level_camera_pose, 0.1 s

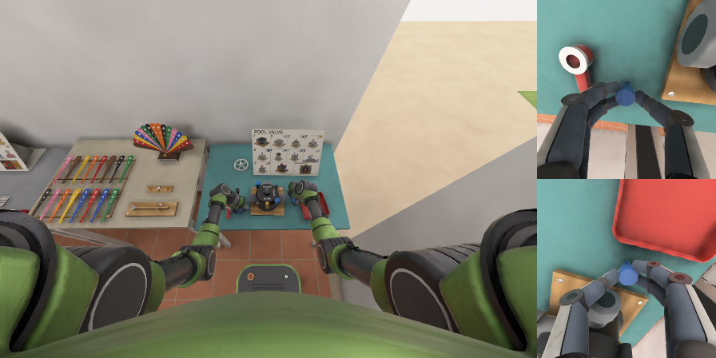R 146 995 428, 1 100 -8, 51 -7 -86, 17, tips 0 -17 144, 12 16 146, -12 17 146. L -164 997 363, -5 100 -2, 100 5 1, 16, tips 0 18 145, 12 -16 146, -12 -15 147. Base. Head 0 60. Camera 1819, 0 87 50, 100 0 0
R536749357501600492551493414017t500500500i500500500m500500500 L459749341495600498600505501016t500500500i500500500m500500500 B500500500 E500500

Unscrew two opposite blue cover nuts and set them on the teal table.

R537749357501600493550493414002t500519492i500486494m500485494 L459749341495600498600505501002t500480492i500516493m500516494 E499500
